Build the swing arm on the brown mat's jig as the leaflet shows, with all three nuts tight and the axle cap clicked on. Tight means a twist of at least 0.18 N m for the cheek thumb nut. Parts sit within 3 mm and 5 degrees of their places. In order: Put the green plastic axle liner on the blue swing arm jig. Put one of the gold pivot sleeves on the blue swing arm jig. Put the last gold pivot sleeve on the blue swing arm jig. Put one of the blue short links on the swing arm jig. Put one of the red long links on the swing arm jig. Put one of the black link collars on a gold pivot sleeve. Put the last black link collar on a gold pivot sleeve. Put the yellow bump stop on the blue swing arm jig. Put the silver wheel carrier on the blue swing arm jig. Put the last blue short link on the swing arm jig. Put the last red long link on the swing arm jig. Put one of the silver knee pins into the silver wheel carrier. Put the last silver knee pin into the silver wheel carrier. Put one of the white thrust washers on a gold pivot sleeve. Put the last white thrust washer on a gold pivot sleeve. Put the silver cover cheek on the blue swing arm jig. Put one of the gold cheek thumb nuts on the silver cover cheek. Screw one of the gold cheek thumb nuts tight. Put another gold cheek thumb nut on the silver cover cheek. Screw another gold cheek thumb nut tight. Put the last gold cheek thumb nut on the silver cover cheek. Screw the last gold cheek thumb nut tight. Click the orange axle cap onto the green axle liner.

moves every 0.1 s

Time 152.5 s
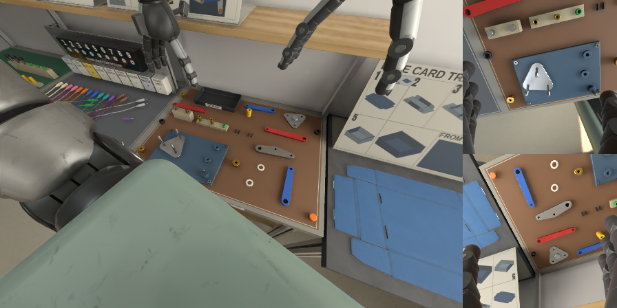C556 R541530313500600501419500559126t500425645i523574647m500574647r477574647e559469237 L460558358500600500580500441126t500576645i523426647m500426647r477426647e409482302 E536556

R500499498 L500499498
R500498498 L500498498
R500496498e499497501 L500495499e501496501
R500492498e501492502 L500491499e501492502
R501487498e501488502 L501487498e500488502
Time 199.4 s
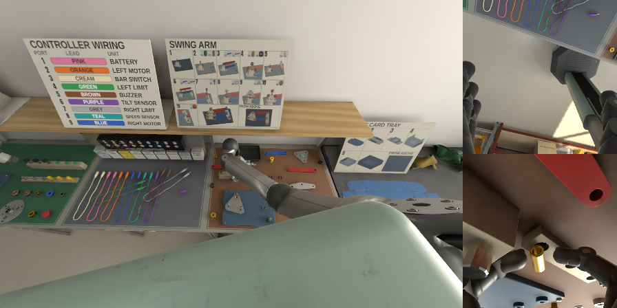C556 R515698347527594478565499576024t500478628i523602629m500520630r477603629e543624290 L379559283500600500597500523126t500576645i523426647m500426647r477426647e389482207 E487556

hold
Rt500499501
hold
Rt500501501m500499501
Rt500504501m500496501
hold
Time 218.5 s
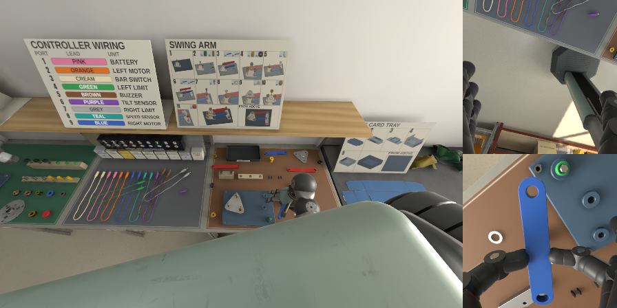C556 R561679303501600498411501545017t500481628i523578644m500516630r477585643e555627213 L379559283500600500597500523126t500576645i523426647m500426647r477426647e388482208 E487556

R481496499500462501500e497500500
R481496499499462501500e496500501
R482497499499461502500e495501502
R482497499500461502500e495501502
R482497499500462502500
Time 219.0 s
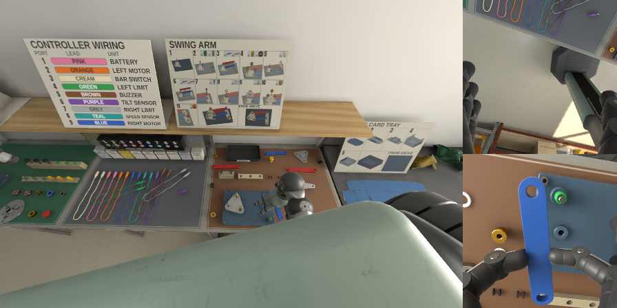C556 R550677302500600498404500473017t500481628i523578644m500516630r477585643e554627213 L379559283500600500597500523126t500576645i523426647m500426647r477426647e388482208 E487556

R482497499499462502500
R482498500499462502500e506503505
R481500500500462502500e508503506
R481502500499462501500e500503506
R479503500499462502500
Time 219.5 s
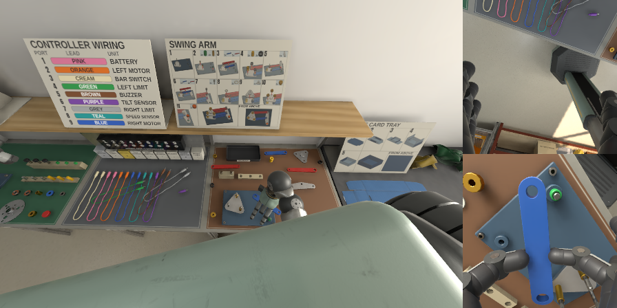C556 R539677302500600496446497416017t500481628i523578644m500516630r477585643e555629216 L379558283500600500597500523126t500576645i523426647m500426647r477426647e388482208 E487556

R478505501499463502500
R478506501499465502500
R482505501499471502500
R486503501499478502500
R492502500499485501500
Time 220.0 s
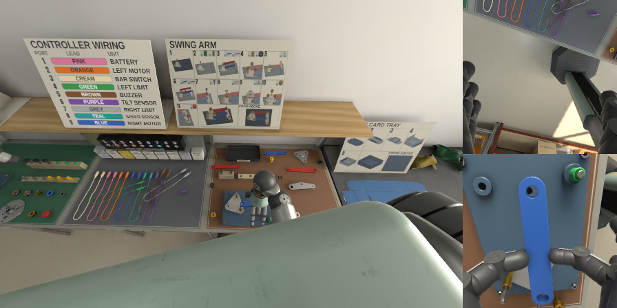C556 R528680303501600494503494400017t500481628i523578644m500516630r477585643e552630221 L379559283500600500597500523126t500576645i523426647m500426647r477426647e389482208 E487556

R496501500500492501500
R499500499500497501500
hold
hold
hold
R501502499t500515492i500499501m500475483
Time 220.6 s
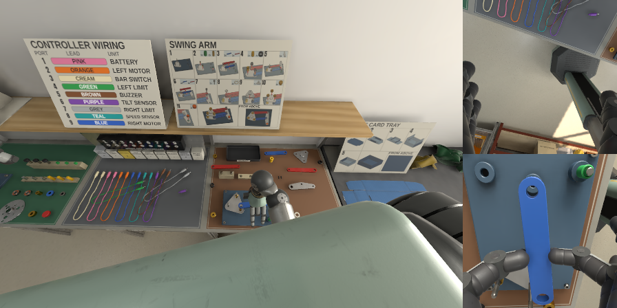C556 R527680303500600494511494401017t500481628i523578644m500516630r477585643e551630221 L379559283500600500597500523126t500576645i523426647m500426647r477426647e388482208 E487556

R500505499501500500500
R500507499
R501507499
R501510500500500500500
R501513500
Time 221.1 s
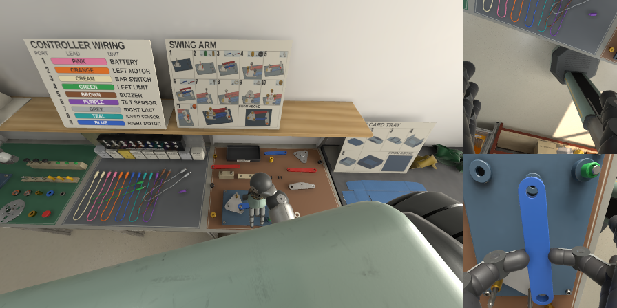C556 R527685303500600495511495401017t500480629i523577645m500516630r477585643e554631222 L379559283500600500597500523126t500576645i523426647m500426647r477426647e388482208 E487556

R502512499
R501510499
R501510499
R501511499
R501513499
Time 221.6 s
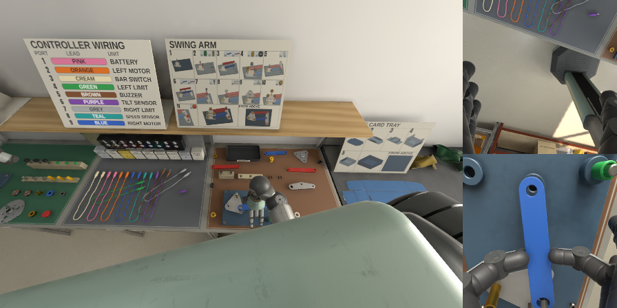C556 R527691303501600495511495401017t500480629i523577645m500516630r477585643e558631223 L379559283500600500597500523126t500576645i523426647m500426647r477426647e388482208 E487556

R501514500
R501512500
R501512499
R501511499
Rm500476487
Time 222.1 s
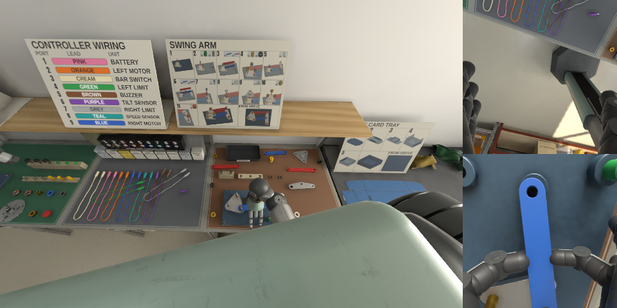C555 R527695304500600495511495401016t500482626i523577645m500516628r477585643e560632225 L379559283500600500597500523126t500576645i523426647m500426647r477426647e388482209 E487556

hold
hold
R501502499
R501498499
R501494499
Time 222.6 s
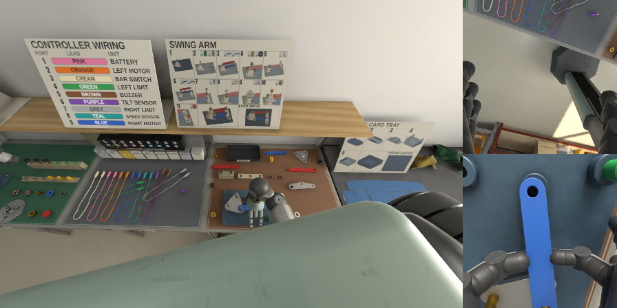C556 R527695303500600495511495401016t500482627i523577645m500516629r477585643e559632224 L379559283500600500597500523126t500576645i523426647m500426647r477426647e388482208 E487556

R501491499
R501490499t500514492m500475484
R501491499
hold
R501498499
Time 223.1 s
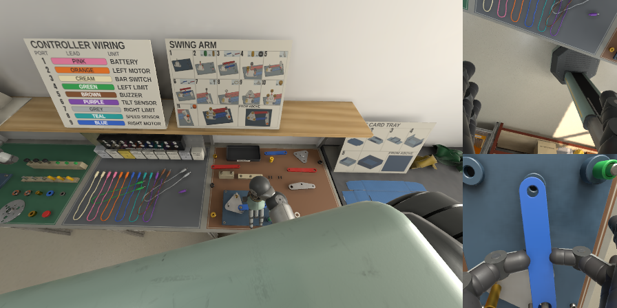C556 R527691303500600495511495401016t500482627i523577645m500516630r477585643e557631223 L379559283500600500597500523126t500576645i523426647m500426647r477426647e389482208 E487556

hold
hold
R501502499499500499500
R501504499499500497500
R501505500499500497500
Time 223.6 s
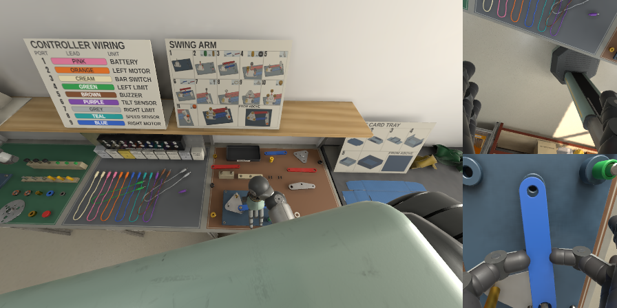C556 R527692303503600494511494401016t500482627i523577645m500516630r477585643e559632224 L379559283500600500597500523126t500576645i523426647m500426647r477426647e389482208 E487556

R502505500499500497500
R501505500498500497500
R501505500498501497500
R500505500499501497500
R501505499499500497500
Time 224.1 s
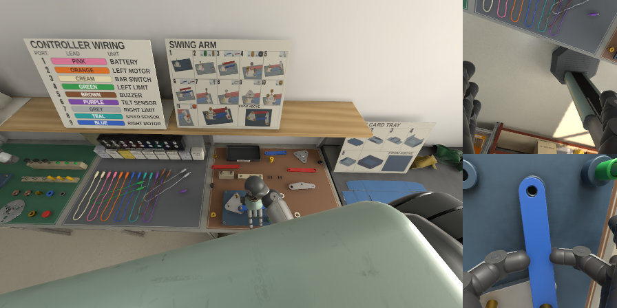C556 R527695303509599491509490401016t500482627i523577645m500516630r477585643e562633229 L379559283500600500597500523126t500576645i523426647m500426647r477426647e388482208 E487556

R501505499498500497500
R501506500498500497500
R501505500499500497500
R501503500
hold
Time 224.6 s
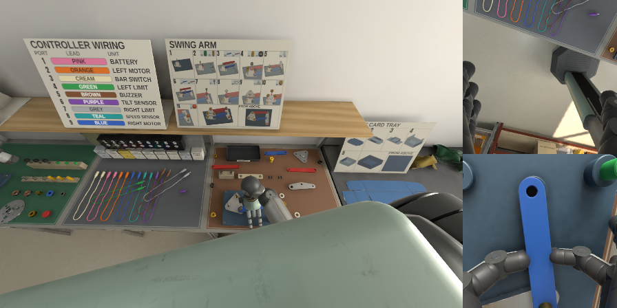C556 R527698303514598489509487401016t500482627i523577645m500516630r477585643e563634233 L379559283500600500597500523126t500576645i523426647m500426647r477426647e388482208 E487556

R501500499500501500500
hold
hold
Rt500513494m500476484
Rt500506498m500487494r500502499
Rt500499500m500499500r500501500
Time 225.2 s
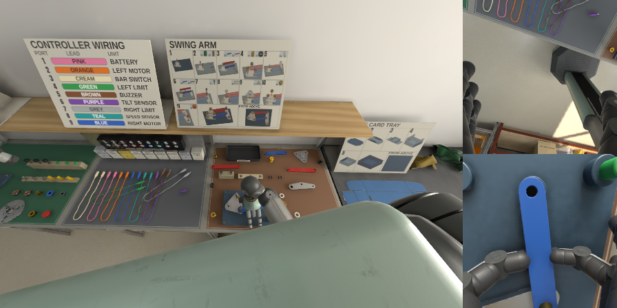C556 R527698303514598489508487401017t500482627i523577645m500516630r477585643e563634233 L379559283500600500597500523126t500576645i523426647m500426647r477426647e388482208 E487556

Rm500499500
Rm500500499
Rt500499500r500499500
Rt500498500i500503499m500501499r500501499
Rt500497500m500503499r500501500
Rt500497500r500500501
Rt500498500m500502500
